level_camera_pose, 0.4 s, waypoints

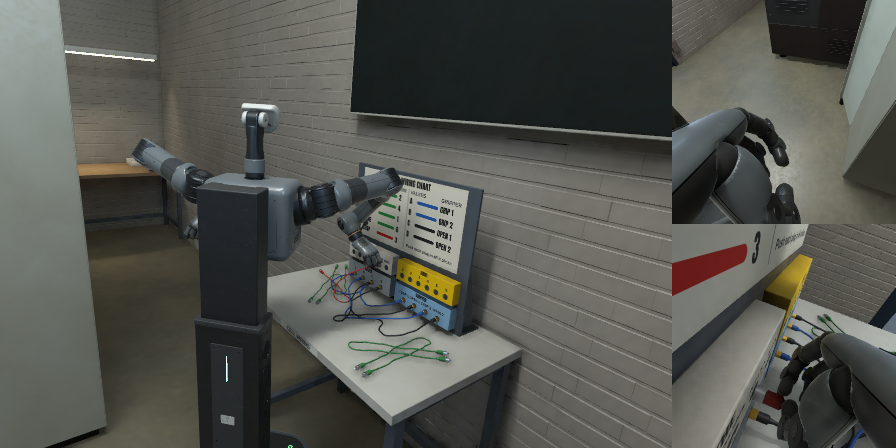R 199 657 1682, 28 94 18, 54 0 -84, 0, tips 13 41 108, 25 57 109, 6 44 71, -13 41 63. L -588 583 1723, -39 87 32, 24 -24 94, 8, tips 17 -29 107, 25 -64 108, 6 -43 74, -13 -40 67. Base. Camera 807, 2 27 96, 100 -6 0
R550664670528594518554500416000t500500500i500500500m500500500r500500500 L353646681461587532524476594008t500500500i500500500m500500500r500500500 B500500500

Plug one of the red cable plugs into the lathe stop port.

R549665670528594518554500416000t505505497i500495498 Lr500500501
